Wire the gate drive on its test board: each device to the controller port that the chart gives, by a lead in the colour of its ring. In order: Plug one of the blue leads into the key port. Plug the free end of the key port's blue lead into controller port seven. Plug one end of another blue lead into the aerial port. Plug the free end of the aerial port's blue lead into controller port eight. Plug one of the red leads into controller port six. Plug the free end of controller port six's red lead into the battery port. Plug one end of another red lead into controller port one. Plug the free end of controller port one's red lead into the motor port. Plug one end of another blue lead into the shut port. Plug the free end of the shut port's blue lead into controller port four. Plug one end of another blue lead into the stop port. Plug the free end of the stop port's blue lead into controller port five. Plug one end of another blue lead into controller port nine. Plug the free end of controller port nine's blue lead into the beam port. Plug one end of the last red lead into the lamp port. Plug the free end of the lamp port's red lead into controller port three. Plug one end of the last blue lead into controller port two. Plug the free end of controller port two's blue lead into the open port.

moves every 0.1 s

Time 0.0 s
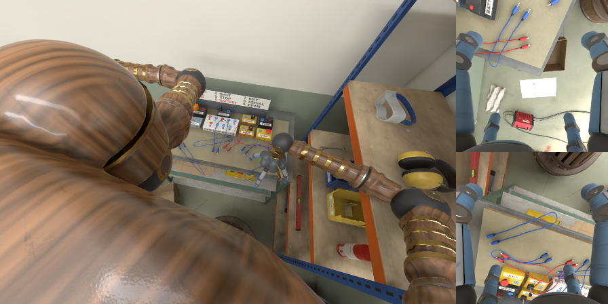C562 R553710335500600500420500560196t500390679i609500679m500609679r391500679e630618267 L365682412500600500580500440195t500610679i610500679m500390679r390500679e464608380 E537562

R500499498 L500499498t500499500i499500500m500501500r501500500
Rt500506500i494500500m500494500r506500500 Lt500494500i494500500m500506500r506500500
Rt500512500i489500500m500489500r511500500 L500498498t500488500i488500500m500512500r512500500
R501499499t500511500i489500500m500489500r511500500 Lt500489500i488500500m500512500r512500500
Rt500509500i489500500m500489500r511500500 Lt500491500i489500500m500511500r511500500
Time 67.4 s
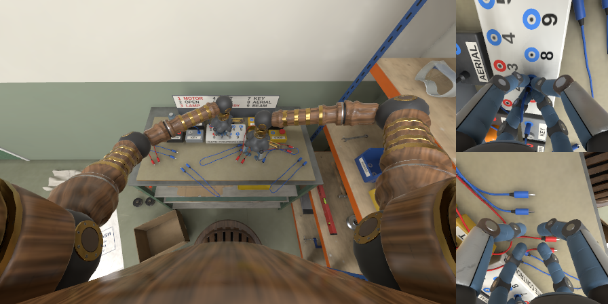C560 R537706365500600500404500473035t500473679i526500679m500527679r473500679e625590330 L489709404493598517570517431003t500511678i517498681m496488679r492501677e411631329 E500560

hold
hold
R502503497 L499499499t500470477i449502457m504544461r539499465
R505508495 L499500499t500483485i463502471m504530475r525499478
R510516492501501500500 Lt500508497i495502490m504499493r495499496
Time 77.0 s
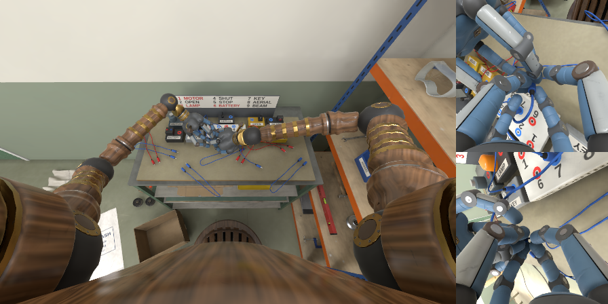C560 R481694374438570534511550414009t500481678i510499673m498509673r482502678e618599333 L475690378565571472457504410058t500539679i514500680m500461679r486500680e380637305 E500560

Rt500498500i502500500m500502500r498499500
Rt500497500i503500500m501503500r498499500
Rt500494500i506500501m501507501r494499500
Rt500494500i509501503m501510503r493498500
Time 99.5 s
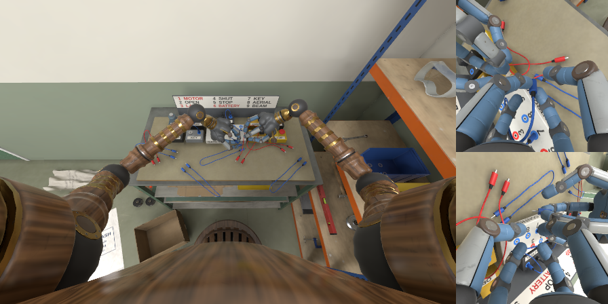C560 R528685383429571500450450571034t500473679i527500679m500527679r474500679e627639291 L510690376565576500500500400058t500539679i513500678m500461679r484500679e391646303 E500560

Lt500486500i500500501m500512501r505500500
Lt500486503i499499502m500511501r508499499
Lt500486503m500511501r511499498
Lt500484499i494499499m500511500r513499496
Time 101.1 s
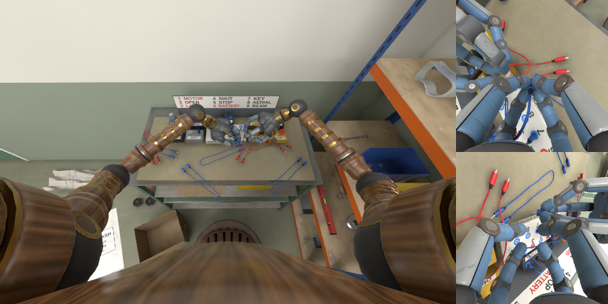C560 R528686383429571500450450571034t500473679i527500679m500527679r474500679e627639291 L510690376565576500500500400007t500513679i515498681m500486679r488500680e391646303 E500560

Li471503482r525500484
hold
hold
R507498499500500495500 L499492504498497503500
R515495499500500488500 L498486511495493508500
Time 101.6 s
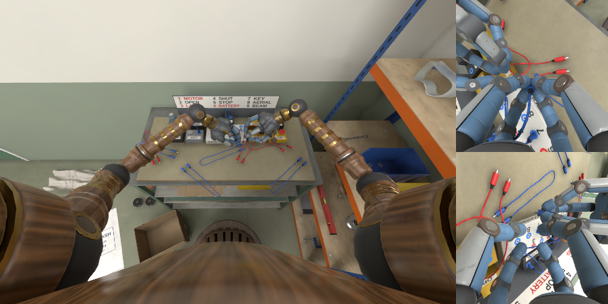C560 R529685383431573500449451571034t500473679i527500679m500527679r474500679e628638292 L510689377563577500502499400007t500513680i515498681m500486679r488500680e391645304 E500560

R524492499500500477500 L495486523492485517500t500481489i470503481m501525484r527499483
R529491498500500467500 L494489534489478525500t500482489i471503481m501524485r525499484e523458559
R530491499500500464500 L495493539490473528500t500480488i468502479m500528482r529500481e534454561
R529491500500500464500 L495497539493470529500t500478486i465502476m500531479r531500478e545457554
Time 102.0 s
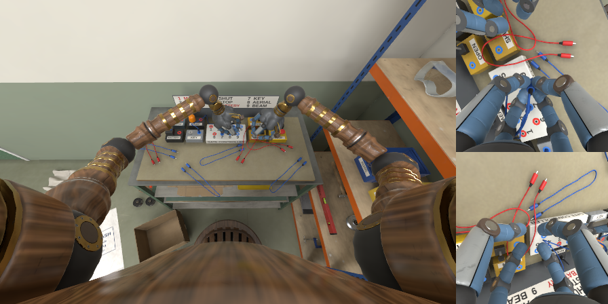C560 R542683383467594500433477571034t500473679i527500679m500527679r474500679e634620305 L507686391535594502533490406007t500513680i515498681m500486679r488500680e400629326 E500560

R526491499500500470500 L494509535496469528500t500476484i463502473m500533476r534500475e552466543
R521492499500500479500 L494524531500470527500e558476532
R512495498500500489500 L495530521502478520500i463502474e549490518
R504497498 L496525509502490510500e527499506
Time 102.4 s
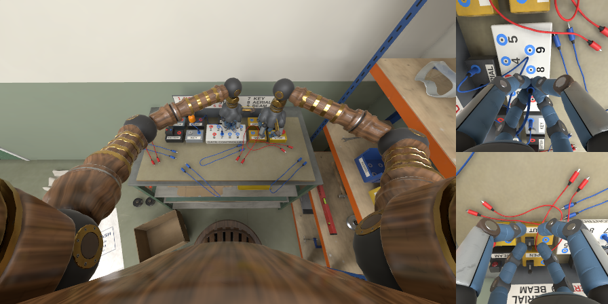C560 R552681383499600501430498571034t500473679i527500679m500527679r474500679e633607315 L503694404497600505569506428007t500513679i515498681m499486679r488500680e421619339 E500560

L496517501
R498499498500500499500
L497502498t500482489i471502481m501525484r526500483
Lt500483490i472502483r525500484
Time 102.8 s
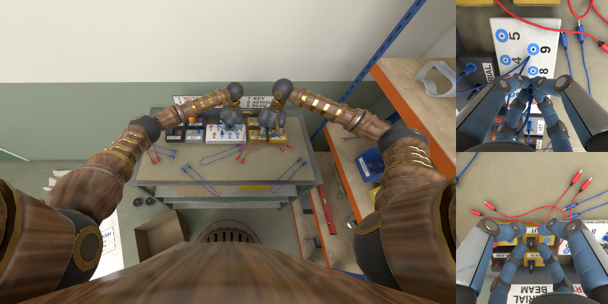C560 R553680383500600501430499571034t500473679i527500679m500527679r474500679e633607316 L502698405494600505571508430007t500513679i515498681m499486679r488500680e423620339 E500560

Li472502482
hold
L499501499
L498506498
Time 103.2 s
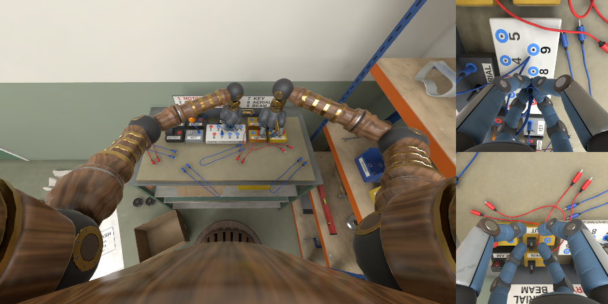C560 R553681383500600501430499571034t500473679i527500679m500527679r474500679e633607315 L502699405494600506571508430007t500513679i515498681m500486679r488500680e423620339 E500560

L498512498
L498513499
L498511499
L499508498
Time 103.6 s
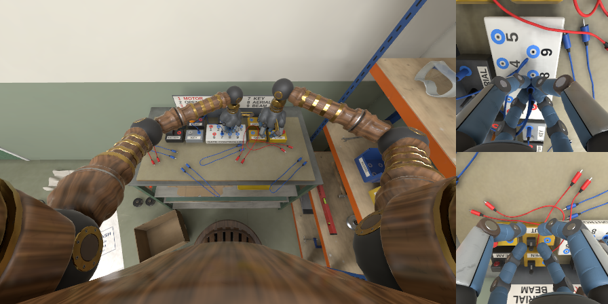C560 R553681383500600501430499571034t500473679i527500679m500527679r474500679e633607316 L502704405494600505571508430007t500513679i515498681m500486679r488500680e424622338 E500560

L500506498
L499505498
L499504499
hold
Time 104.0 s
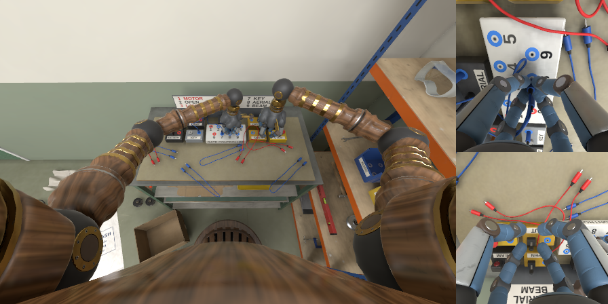C560 R553681383500600501430499571034t500473679i527500679m500527679r474500679e633607316 L502707405494600506571508430007t500513679i515498681m500486679r488500680e424623337 E500560

Lt500480488i468502479m500528482r529500481
Lt500478486i465502476m500530479r531500478
Lt500476484i463502473m500533476r534500475
Lt500472481i457502467m501539470r540500469
L498501498t500468476i451502459m501545462r545500461
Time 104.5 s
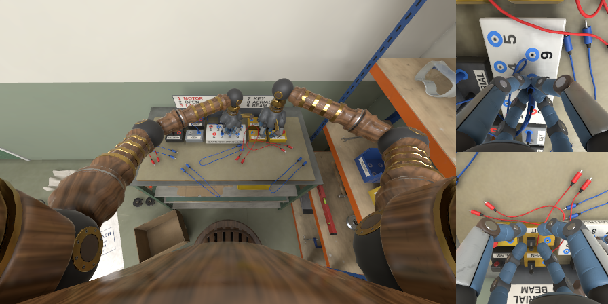C560 R553681383500600501430499571034t500473679i527500679m500527679r474500679e633607316 L502707405494600506571508430007t500513679i515498681m499486679r488500679e425623337 E500560

L498502498t500467475i450502457m501546461r546500459
L498506499
L499509499r546500459
L499510499e505500500
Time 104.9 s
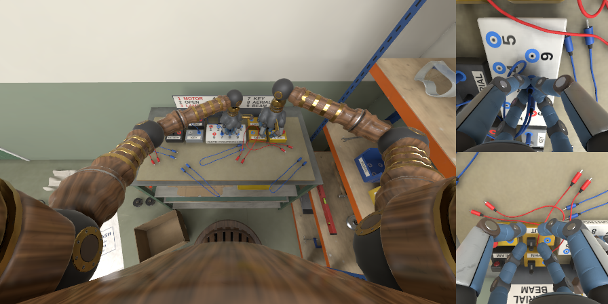C560 R553680383500600501430499571034t500473679i527500679m500527679r474500679e633607316 L502708406494600506571508430006t500512679i515497681m499486679r489500679e425624337 E500560

L498511498e505500501
L498514499
L499514499
L499512499
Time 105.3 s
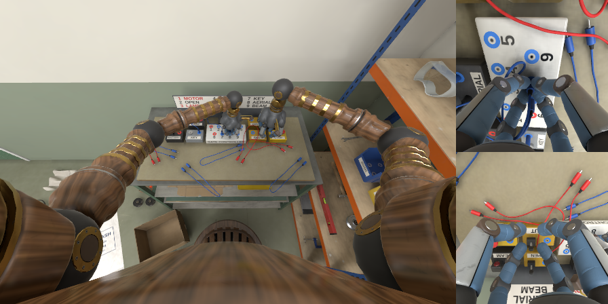C560 R553681384500600501430499571034t500473679i527500679m500527679r474500679e633607317 L502710406494600506570509430006t500512679i514497680m499486679r489500679e425624338 E500560

hold
hold
L499506499
L499501499
L500499499
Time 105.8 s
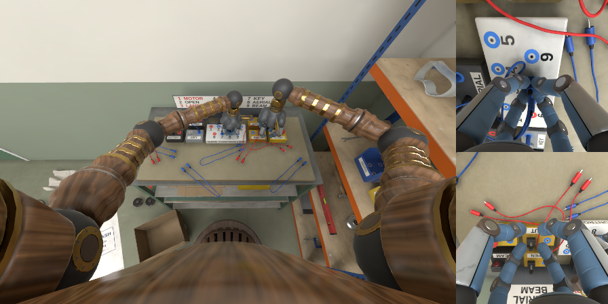C560 R553681384500600501430499571034t500473679i527500679m500527679r474500679e633607316 L502709406494600506570508429006t500512679i514497681m499486679r489500679e425624338 E500560

L500498499
hold
hold
L500498499
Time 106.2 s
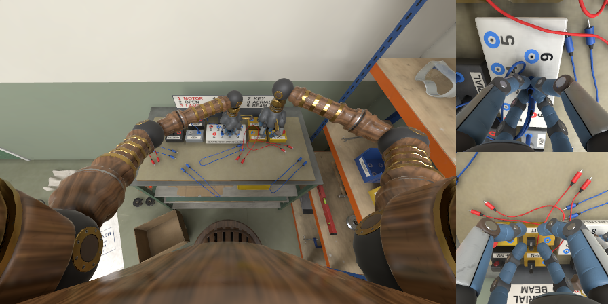C560 R553680383500600501430499571034t500473679i527500679m500527679r474500679e633607316 L502709405494600506571508430006t500512679i514497681m499486679r489500679e425624337 E500560

hold
hold
Re494511499
Re490523495
Re488528493
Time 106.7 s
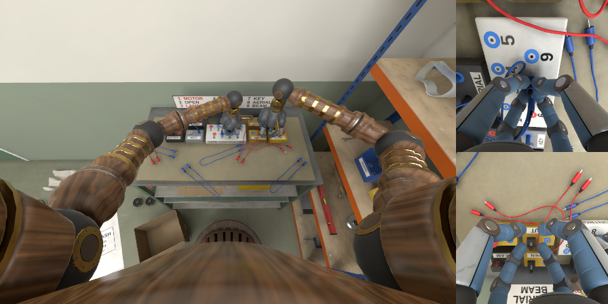C560 R553680383500600501430499571034t500473679i527500679m500527679r474500679e632612314 L502710405494600506571508430006t500512679i514497681m499486679r489500679e425624337 E500560

Re486528494
Re485527494
Re484526494
Re483524494
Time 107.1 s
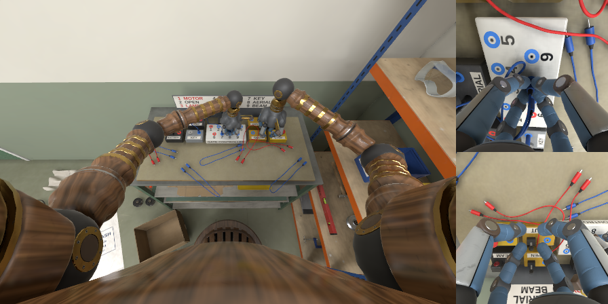C560 R553680383499600500430499571034t500473679i527500679m500527679r474500679e627624310 L502709405494600506571508430006t500512679i514497681m499486679r489500679e425624337 E500560

Re482523495
Re482522495
Re481522496
Re486515498
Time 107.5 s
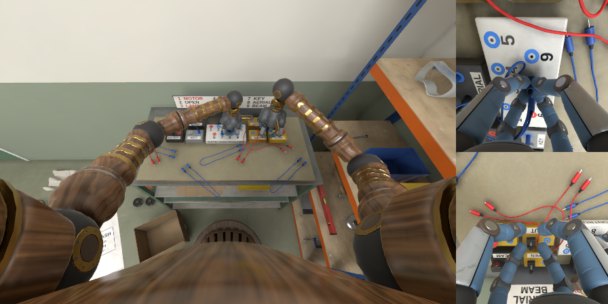C560 R553680383499600500430499571034t500473679i527500679m500527679r474500679e620634306 L502709405494600506571508430006t500512679i514497681m499486679r489500679e425624337 E500560

hold
hold
R508500500500501500500e507491502 L500499499
R520501501500502500500e520481501 Lt500475481i459503466m501538469r538500468
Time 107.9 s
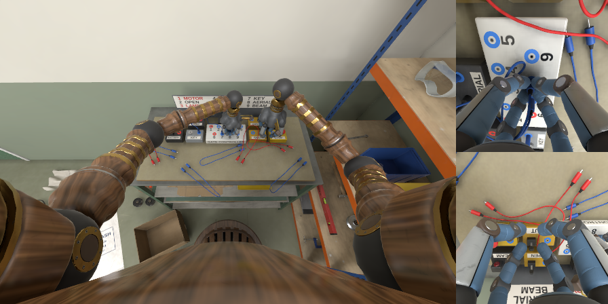C560 R554681383500600500430499571034t500473679i527500679m500527679r474500679e620635305 L503709405494600506571508430006t500512679i514497681m499486679r489500679e425624337 E500560

R540502503500506500500e533473495 L500500499t500498493i487503486m501511488r510500488
R557503505500510500500e532480486 Lt500520499i517503497m501483498r480500498
R569503507500513500500e526490479 L500498498t500526501i525503499m501474500r473500500
R572506507500515501500e520496478 L500495498t500527503i528502502m501471503r470499503
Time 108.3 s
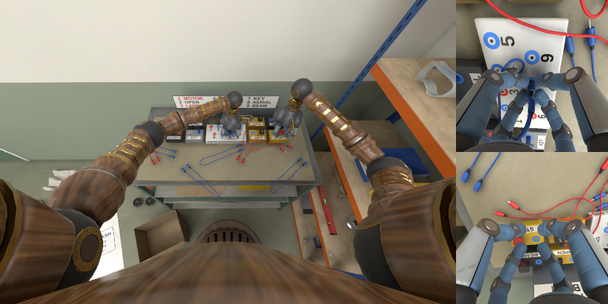C560 R577682386500600500440500580034t500473679i527500679m500527679r474500679e633627298 L503710405494600506570508430033t500528677i525500677m500475676r476500676e425624336 E500560

R571512507500517500500e515499480 L499492498t500512501i516501502m500484502r484500502
R565521507500516499500e508502484 L499485498t500502500i504500501m500492501r495500501
R548537505500514499500e499509488 L499466498500502498500m500500501r501500501
R529549503500512499500e492515492 L502449496499506494500m500502500
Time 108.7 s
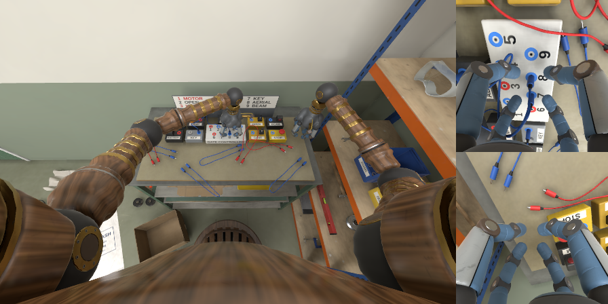C560 R604693390499600500461500592034t500473679i527500679m500527679r474500679e637629290 L502702405495600506570508429061t500540678i540500679m500459679r460500679e422622338 E500560

R512542500501508499500e490514497 L510447486499516484500m500503500r501500500
R503526499 L518454475500527473500m500502500
R498511498501501499500 L526468464504532467500e460527470
R497503498 L533482458508532466500e469538462
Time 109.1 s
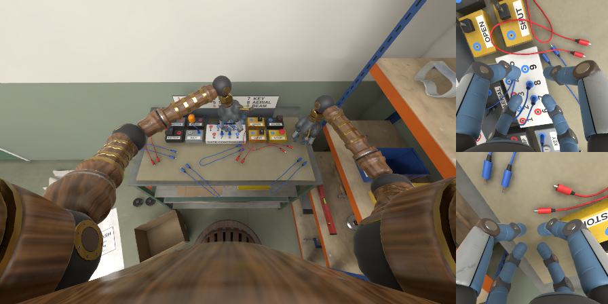C560 R608706390499600500468500595034t500473679i527500679m500527679r474500679e635633288 L512683395530595504541491409058t500539678i539500679m500461679r461500679e406626331 E500560

L538489455511529467500e481543457
L539490458512525469500e491542457
L530492467510517478500e499531468
L519495478506508488500e502518481
